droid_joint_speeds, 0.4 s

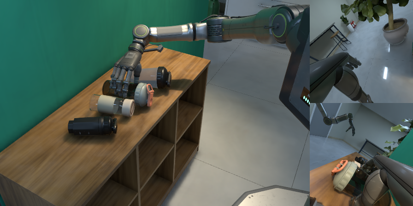R joints 3 64 77 124 -68 -76, 526 -574 692, 19 36 -91, 57 72 40, 90, tips 18 2 148, 25 111 150, 5 109 149, -15 110 145, -33 117 125. L joints 42 18 102 15 -105 15, 729 266 799, 0 0 -100, -100 0 0, 114, tips 18 13 147, 25 -124 148, 5 -125 149, -15 -125 145, -33 -123 122. Torso joints 541. Camera 703 494 1451, -20 -77 -61, -97 25 0

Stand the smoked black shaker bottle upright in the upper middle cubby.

[0.00, 0.00, 0.00, 0.00, 0.00, 0.00, 0.31, 0.000, 0.007, 0.000, 0.000, -0.007, 0.000, 0.000, -0.015, 0.000, 0.000, -0.016, 0.000, 0.001, -0.010, 0.005, 0.00, 0.00, 0.00, 0.00, 0.00, 0.00, 0.00, 0.000, 0.000, 0.000, 0.000, 0.000, 0.000, 0.000, 0.000, 0.000, 0.000, 0.000, 0.000, 0.000, 0.000, 0.000, 0.000]
